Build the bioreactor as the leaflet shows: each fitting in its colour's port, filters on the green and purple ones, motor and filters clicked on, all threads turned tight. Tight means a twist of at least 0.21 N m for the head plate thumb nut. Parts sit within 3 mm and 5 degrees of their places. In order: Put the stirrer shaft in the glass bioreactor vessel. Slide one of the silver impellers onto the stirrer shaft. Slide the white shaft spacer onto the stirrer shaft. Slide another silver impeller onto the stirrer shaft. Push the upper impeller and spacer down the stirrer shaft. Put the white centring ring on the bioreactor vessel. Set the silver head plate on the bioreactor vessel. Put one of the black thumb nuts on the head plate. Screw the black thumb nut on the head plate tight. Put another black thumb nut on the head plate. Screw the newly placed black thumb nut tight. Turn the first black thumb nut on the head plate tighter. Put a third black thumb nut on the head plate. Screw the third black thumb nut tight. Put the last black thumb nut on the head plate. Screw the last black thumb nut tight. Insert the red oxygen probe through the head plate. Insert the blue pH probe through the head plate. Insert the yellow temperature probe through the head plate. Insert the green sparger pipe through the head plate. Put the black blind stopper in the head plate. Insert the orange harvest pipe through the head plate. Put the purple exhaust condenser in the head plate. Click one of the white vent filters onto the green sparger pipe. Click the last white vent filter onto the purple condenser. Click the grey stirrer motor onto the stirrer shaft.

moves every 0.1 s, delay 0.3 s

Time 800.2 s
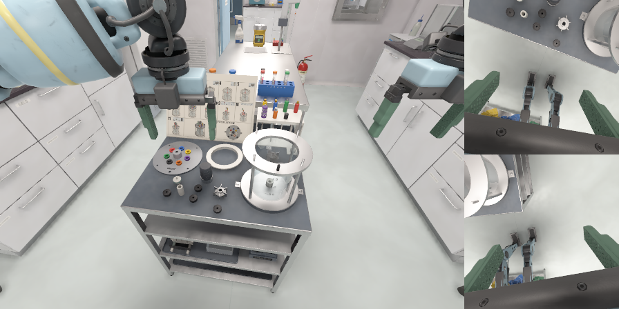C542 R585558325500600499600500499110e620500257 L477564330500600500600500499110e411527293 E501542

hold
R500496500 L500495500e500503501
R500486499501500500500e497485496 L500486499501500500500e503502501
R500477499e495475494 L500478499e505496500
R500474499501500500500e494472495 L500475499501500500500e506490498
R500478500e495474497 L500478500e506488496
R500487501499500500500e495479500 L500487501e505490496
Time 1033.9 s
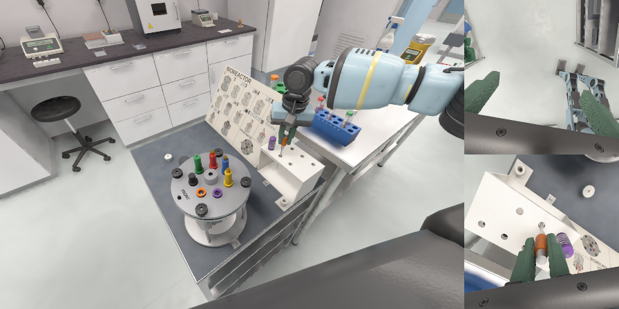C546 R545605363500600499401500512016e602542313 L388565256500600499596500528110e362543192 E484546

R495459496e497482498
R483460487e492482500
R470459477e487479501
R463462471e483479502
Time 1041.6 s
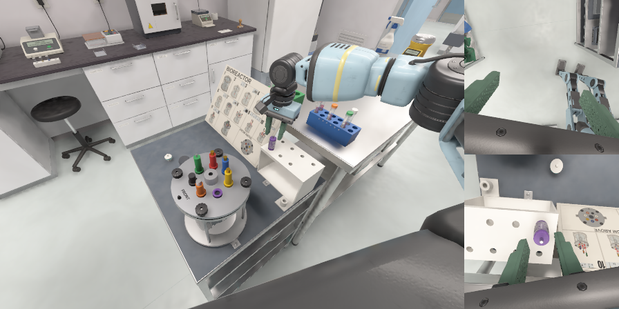C546 R538609373500600499420500560035e590540318 L388565256500600499596500528110e362543192 E484546

R501513500
R500507500
R500503500
hold
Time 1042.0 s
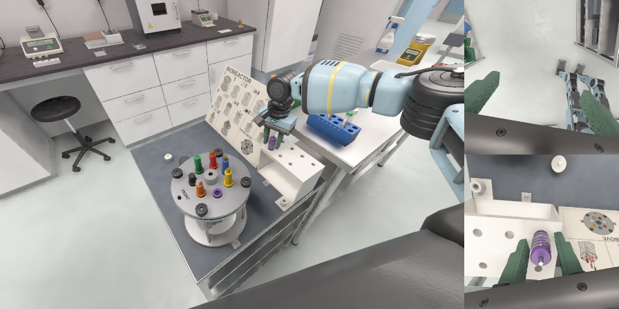C546 R538619373500600499420500560035e588545319 L388565256500600499596500528110e362543192 E484546

hold
R500500500500500500474
hold
hold
hold
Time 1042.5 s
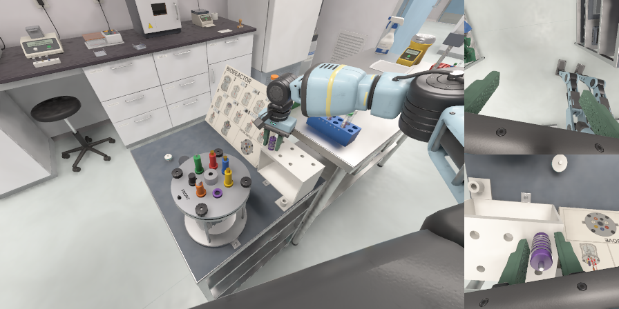C546 R538620373500600499420500560035e588546319 L388565256500600499596500528110e362543192 E484546

hold
hold
R500493500
R500484500
R499473498
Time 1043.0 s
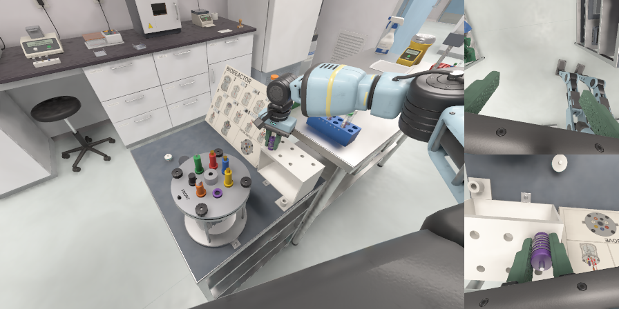C546 R538620373500600499420500560022e588546319 L388565256500600499596500528110e362543192 E484546

R496465495
R489458485e503476497
R480456474e502473496
R475458467e501477496
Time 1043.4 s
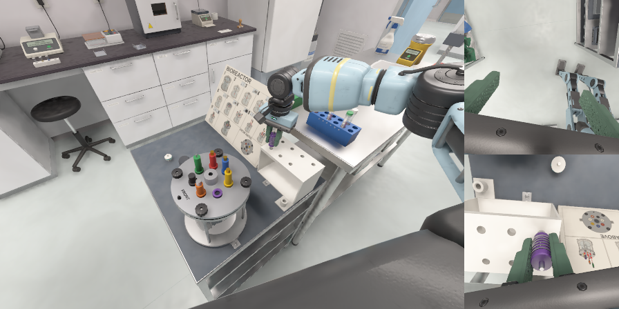C546 R537614372500600499420500560022e589543318 L388565256500600499596500528110e362543192 E484546

R472463463e497479497
R470468460e494479497
R468471458e492480497
R467475457e488481498
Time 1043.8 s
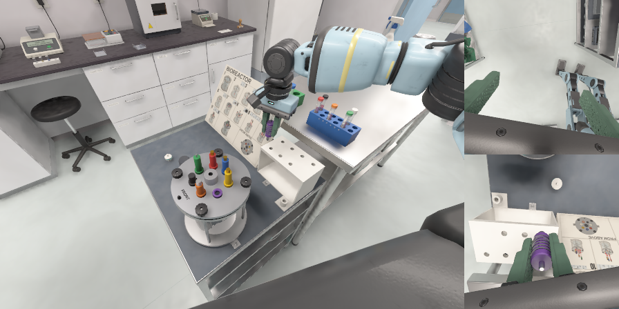C546 R530596362500600500420500560022e591533316 L388565256500600499596500528110e362543192 E484546

R467479456
R466484454
R465489453
R465501455e473491502
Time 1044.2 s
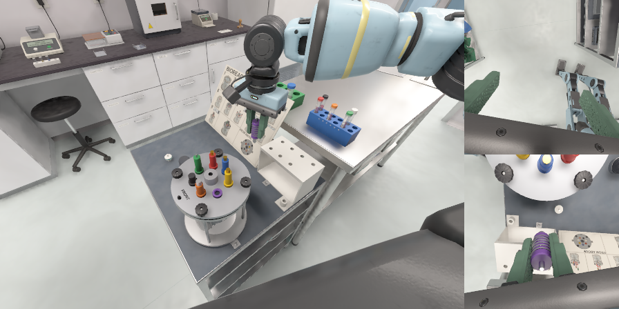C546 R516583344500600500420500560022e587524315 L388565256500600499596500528110e362543192 E484546

R467513458e471494502
R476525468
R486531481
R494527491
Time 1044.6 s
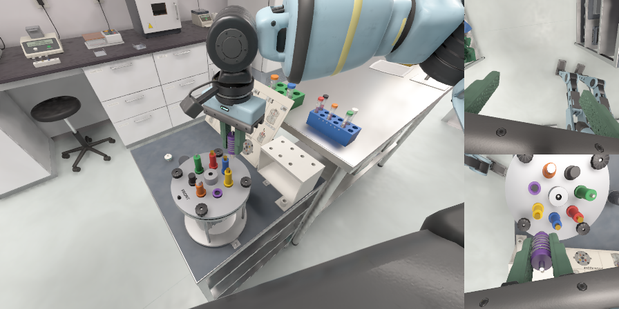C546 R501579324500600500420500560022e577519316 L388565256500600499596500528110e362543192 E484546

R498518497
R499508500
R500502500
hold
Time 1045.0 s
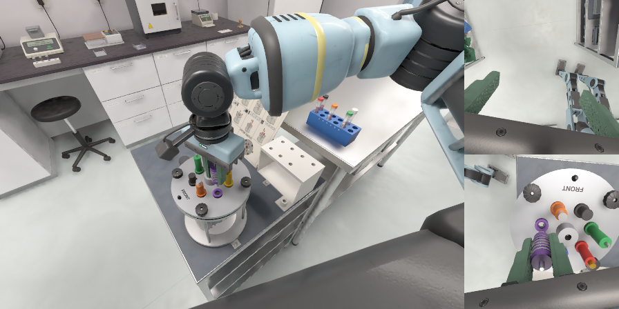C546 R494591314501600500420501560022e569523318 L388565256500600499596500528110e362543192 E484546

hold
hold
hold
R500503500
R500507501
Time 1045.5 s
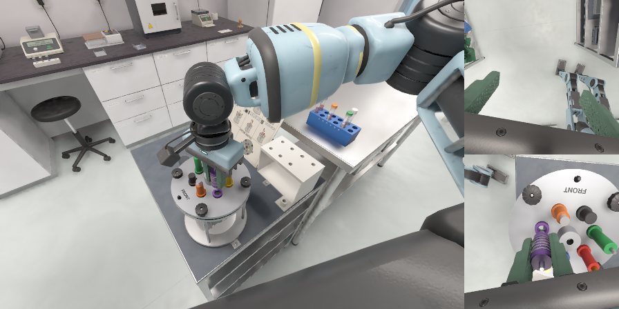C546 R494593314501600500420501560022e569523318 L388565256500600499596500528110e362543192 E484546

R500509501
R499510500
R499512500e497503501
R500513500e497503501
R500511500
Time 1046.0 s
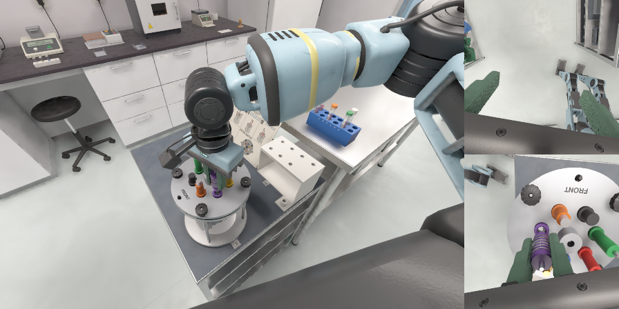C546 R494596315501600500420501560022e568525319 L388565256500600499596500528110e362543192 E484546

R500508500
R500505500
R500503500
hold
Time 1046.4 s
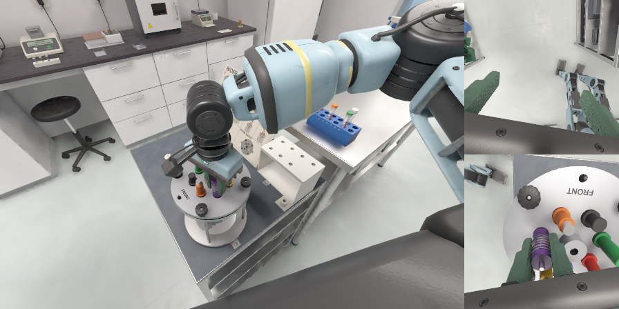C546 R494600314501600500420501560022e568526319 L388565256500600499596500528110e362543192 E484546

hold
R500501500500500500514
hold
hold
hold
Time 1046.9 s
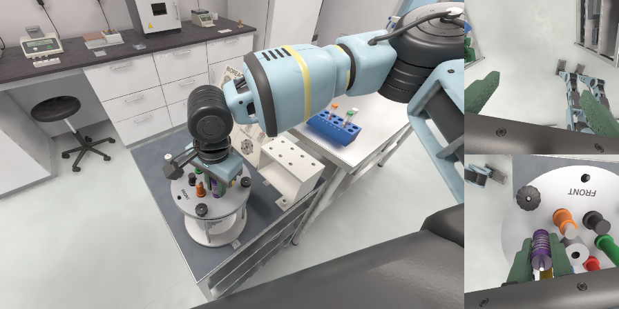C546 R494601314501600500420501560022e567527319 L388565256500600499596500528110e362543192 E484546

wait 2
R500493500
R500485500
R500477500
R502472501
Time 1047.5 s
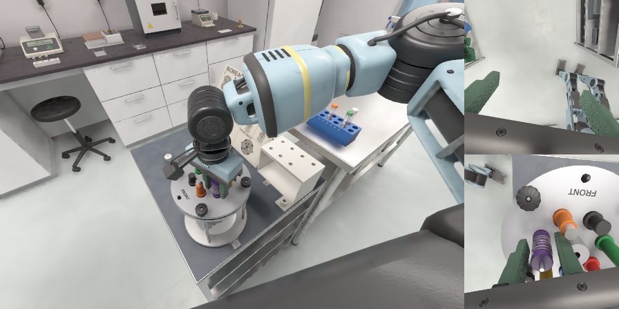C546 R494601314501600500420501560036e567527319 L388565256500600499596500528110e362543192 E484546

R508469504500498500500e513483494
R518471509500496500507
R531485519500492500500
R540500530499488500500
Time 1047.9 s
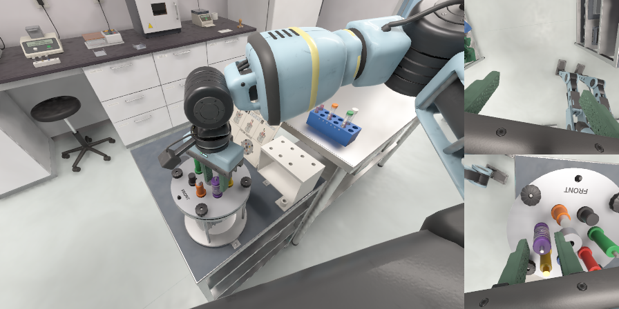C546 R494593314501600500420501560036e569523318 L388565256500600499596500528110e362543192 E484546

R538514537499486499500e533515498
R530522542500485500500
R519529543500486500500
R512535542500487499500
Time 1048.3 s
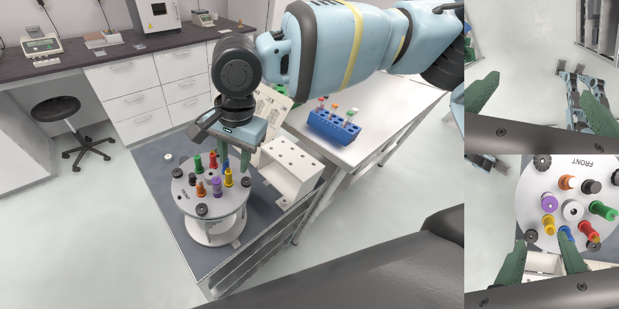C546 R508586324500600499412500547043e585524316 L388565256500600499596500528110e362543192 E484546

R505539541501488500500
R499542538501489500500e485523508
R495545533501491500500e479523508
R492548529501493500500e475527508
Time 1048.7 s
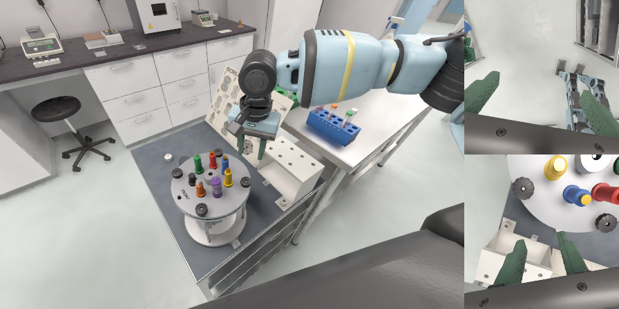C546 R516600343500600498404501528043e586535318 L388565256500600499596500528110e362543192 E484546

R491550524501494500500e476529506
R491553519501495500500e476532504
R492548513e480529501
R494540507501499501500e484523500
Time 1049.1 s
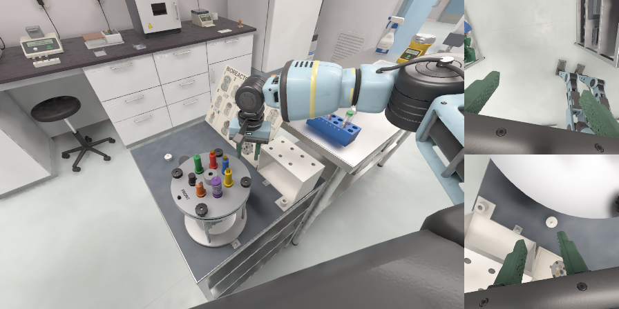C546 R515620357501600498401501516043e577546321 L388565256500600499596500528110e362543192 E484546

R497529502
R498518501
R499508501
hold
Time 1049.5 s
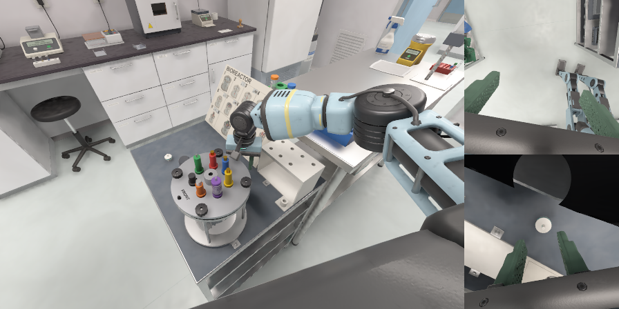C546 R512638362500600499401501512043e570555321 L388565256500600499596500528110e362543192 E484546

hold
hold
R500505500
R500512499500499499500
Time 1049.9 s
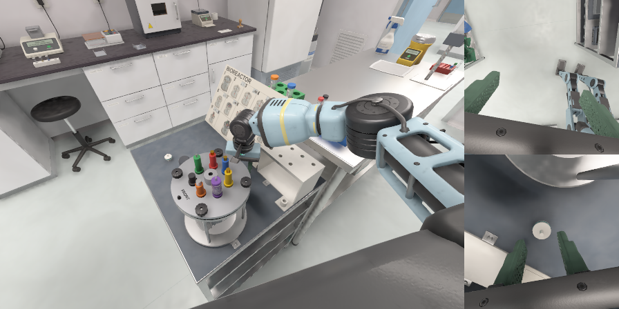C546 R512643362500600499401500512043e569558321 L388565256500600499596500528110e362543192 E484546

R499520499
R499524500
R500522500
R500515500
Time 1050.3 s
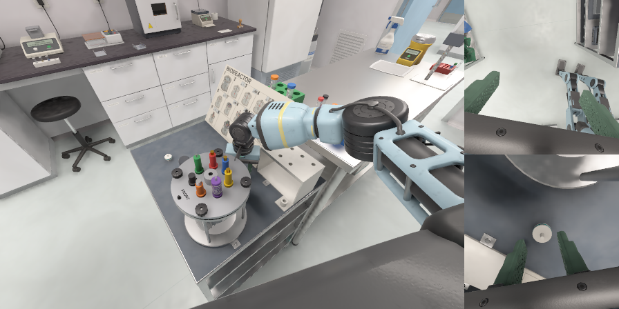C546 R512646362501600499401501512043e568560321 L388565256500600499596500528110e362543192 E484546

R500507500
R500503500
hold
R500501500
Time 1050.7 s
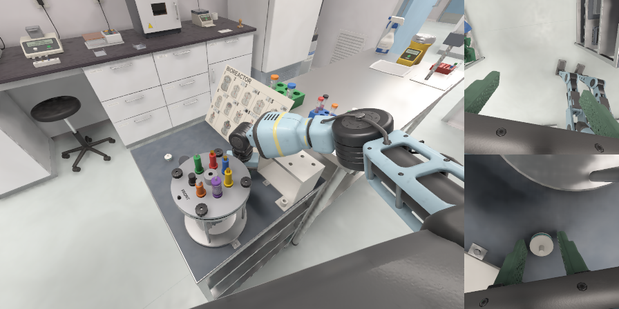C546 R512654362501600499401501512043e565566320 L388565256500600499596500528110e362543192 E484546

R500500500500500500473
R500500500
hold
hold
hold
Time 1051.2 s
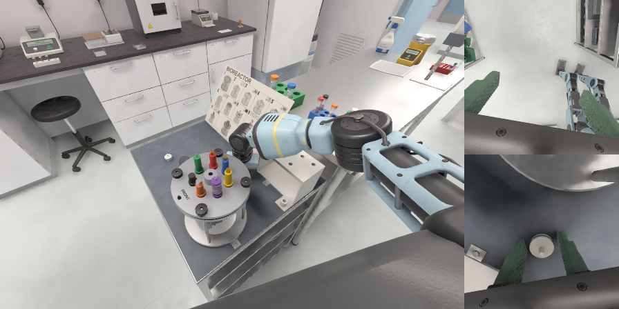C546 R512655362501600499401501512042e565566320 L388565256500600499596500528110e362543192 E484546

hold
R500492500
R500483500
R500468500e508478504
R499457499e510471504
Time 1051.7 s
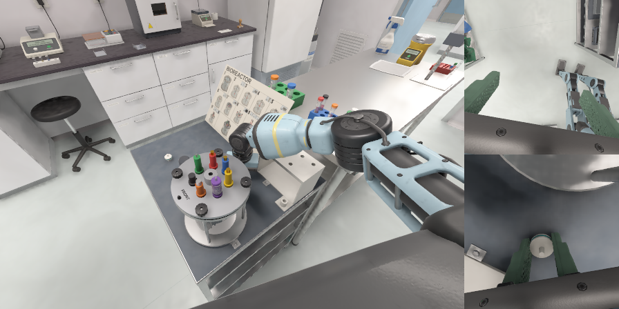C546 R512655362501600499401501512028e565566320 L388565256500600499596500528110e362543192 E484546

R497448497e510469503
R495446495e509469501
R493443493e507469500
R491444491e505470499
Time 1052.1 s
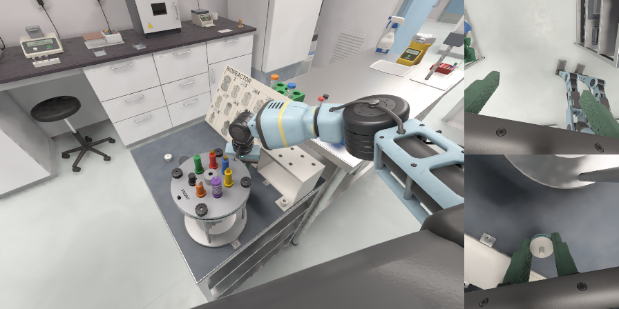C546 R511639362501600500401501512028e570554321 L388565256500600499596500528110e362543192 E484546

R488445488e501471498
R486448485499500500500e497473498
R483448482e495472497
R480452479e490475497
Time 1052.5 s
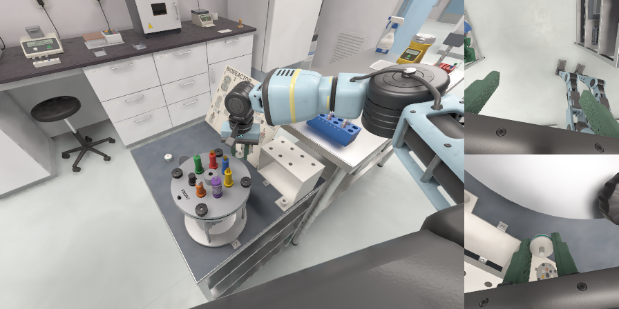C546 R509617359500600500401500511028e572544321 L388565256500600499596500528110e362543192 E484546

R476455476e487476496
R472459472e483477495
R468467467e479481495
R466474465e476484495
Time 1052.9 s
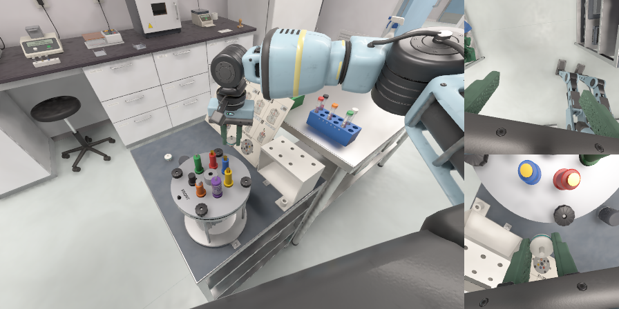C546 R500592350500600499401500511028e569529320 L388565256500600499596500528110e362543192 E484546

R469490467e475490496
R474502473
R484509483
R493512492
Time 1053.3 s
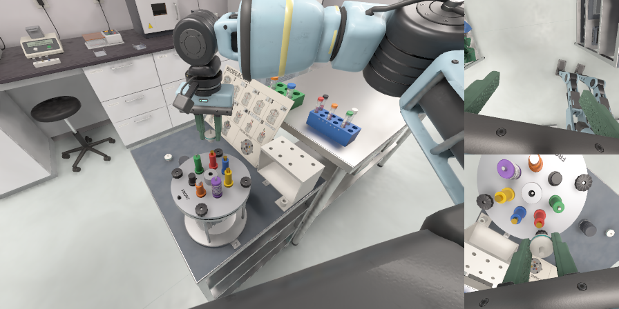C546 R488580337501600499401501511028e561523318 L388565256500600499596500528110e362543192 E484546

R498508498
hold
hold
R501503505
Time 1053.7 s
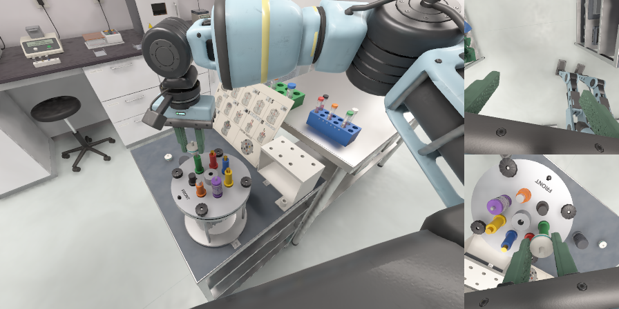C546 R480582329501600499401501511028e555523317 L388565256500600499596500528110e362543192 E484546

R501507509
R501509509
R501509506
R501510503
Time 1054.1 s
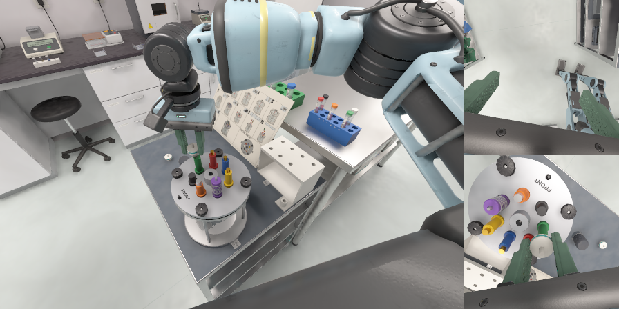C546 R480584330501600499401501511028e555524318 L388565256500600499596500528110e362543192 E484546

R500510501
R500510500
R500513500
R500516500500500500500
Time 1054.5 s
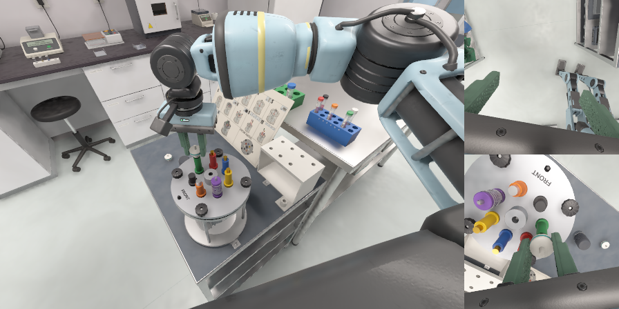C546 R481588333501600499401501511028e555527318 L388565256500600499596500528110e362543192 E484546

R500519500
hold
hold
R500511500
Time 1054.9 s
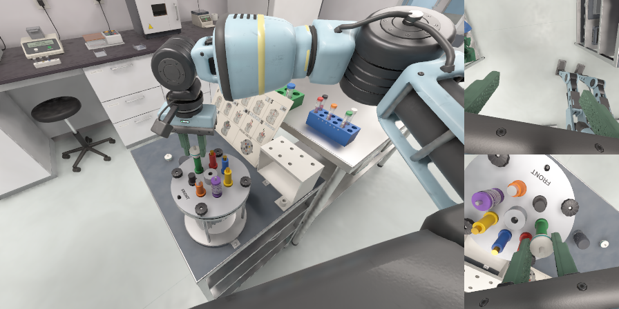C546 R480589333500600500401500512028e555528319 L388565256500600500596500528110e361543192 E484546

R500505500e499500500
R500500500e499496499
R500497500
R500496499
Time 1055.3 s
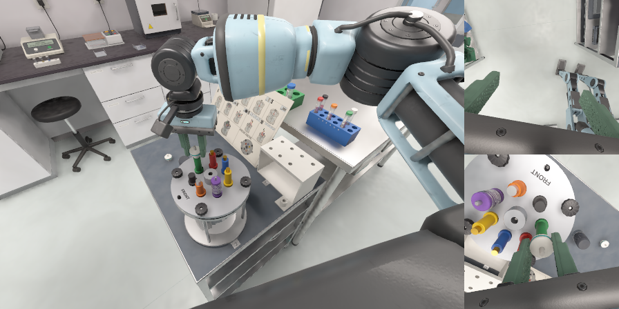C546 R480589333500600500401500512028e555528319 L388565256500600499596500528110e362543192 E484546

hold
hold
hold
R500502500
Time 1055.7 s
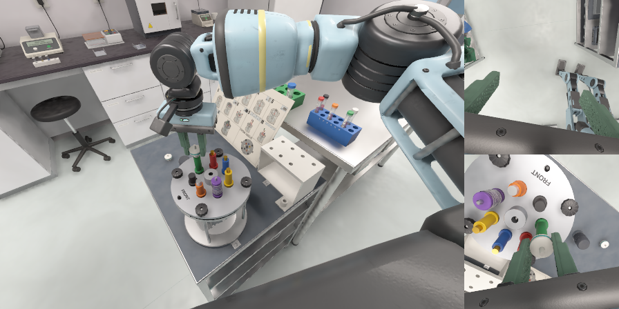C546 R481587332500600500401500511028e555526318 L388565256500600500596500528110e362543192 E484546

R500504500
hold
R500501500500500500514
hold
hold
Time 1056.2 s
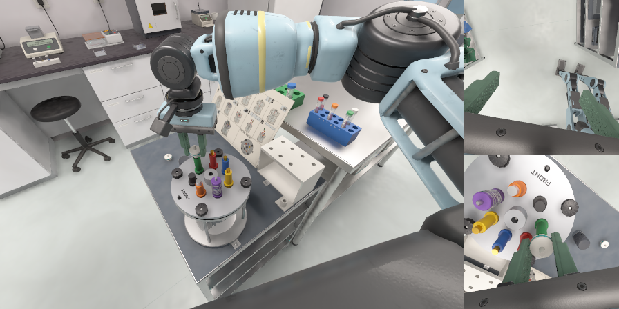C546 R480588332500600500401500511028e555527318 L388565256500600499596500528110e362543192 E484546

hold
hold
hold
R500500500
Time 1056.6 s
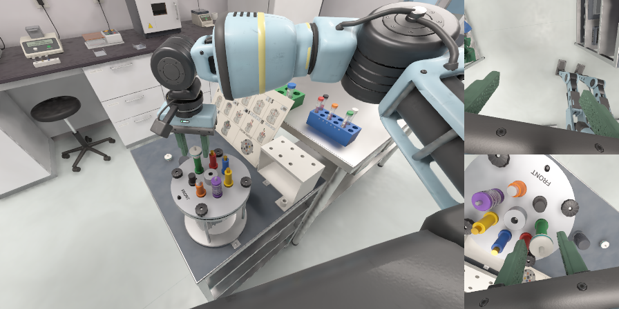C546 R480588332500600500401500511042e555527318 L388565256500600499596500528110e362543192 E484546

R500494500
R500487500
R500480500
R501477500
R500480500
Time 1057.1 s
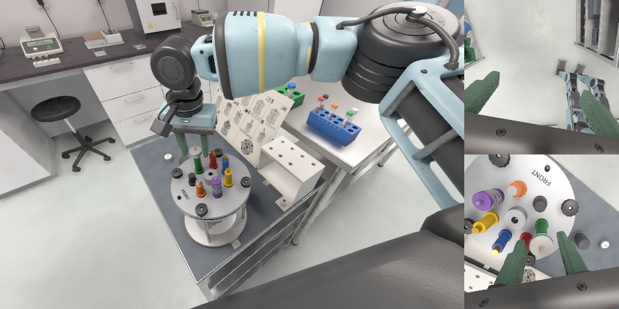C546 R481587332500600500401500511042e555526318 L388565256500600499596500528110e362543192 E484546

R500486500
R500493500e499494498
hold
R500500500
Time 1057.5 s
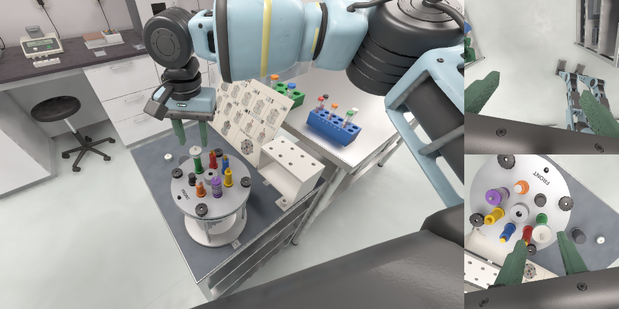C546 R481578332500600500401500511042e555522317 L388565256500600499596500528110e362543192 E484546

hold
hold
B500503498
B499509495
B498517490
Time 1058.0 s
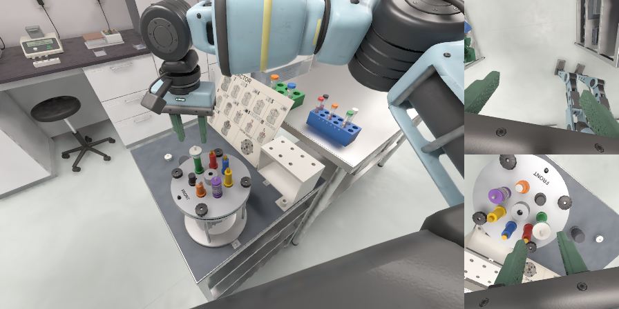C546 R481576332500600500401500511042e555521317 L388565256500600499596500528110e362543192 E484546

B497523487
B497528484
B497531482
B496533480
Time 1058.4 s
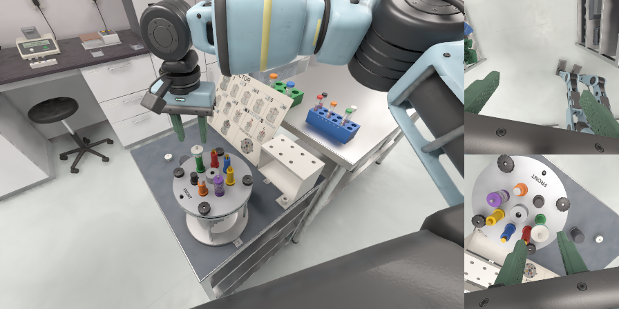C546 R480577332500600500401500511042e555521317 L388565256500600499596500528110e363543191 E484546

B496533480
B497532482
B497529484
B497524486
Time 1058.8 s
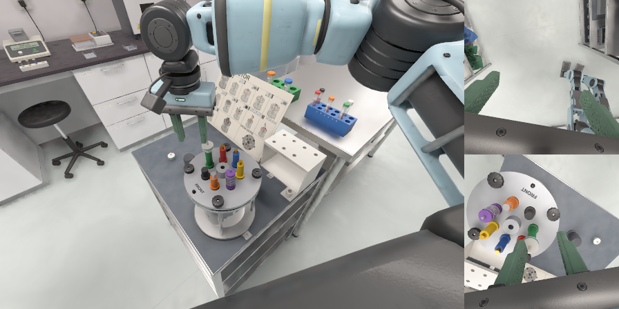C546 R481577332500600500401500511042e556521318 L388565256500600499596500528110e364543191 E484546

B498518489
B499512493
hold
B501504497
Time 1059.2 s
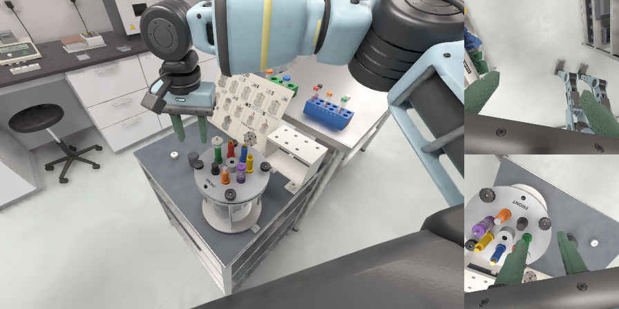C546 R481576332500600500401500511042e556521317 L388565256500600499596500528110e362543192 E484546

B503509494
B505516490
B507523487
B509529484
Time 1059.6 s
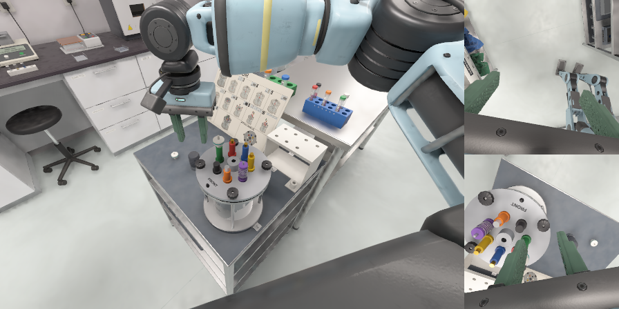C546 R480576332500600500401500511042e555521317 L388565256500600499596500528110e362543191 E484546

B510532481
B510533480
B510532480
B510530481
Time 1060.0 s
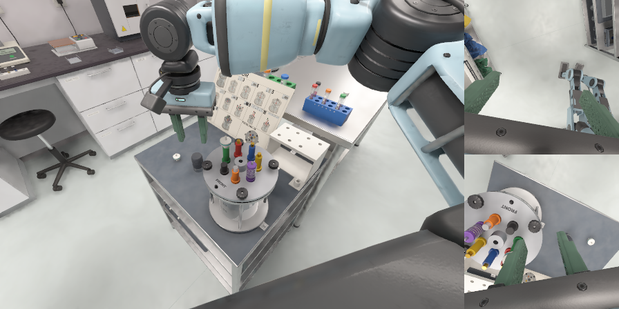C546 R481576332500600500401500511042e556521317 L388565256500600499596500528110e364543191 E484546

B509528483
B507523486
B505517490
B503510494
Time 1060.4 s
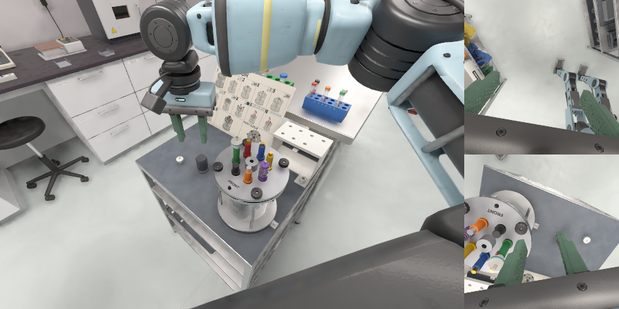C546 R481577332500600500401500511042e556521317 L388565256500600499596500528110e364543191 E484546

B501504497
B503505497
B509511493
B515519487
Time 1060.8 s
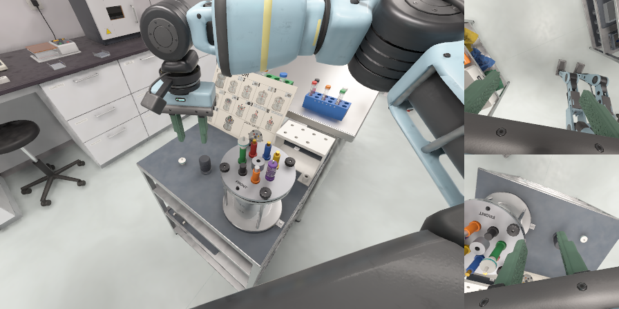C546 R481577332500600500401500511042e556521317 L388565256501600499596500528110e362543192 E484546

B519526482
B522530480
B523531478
B523531478
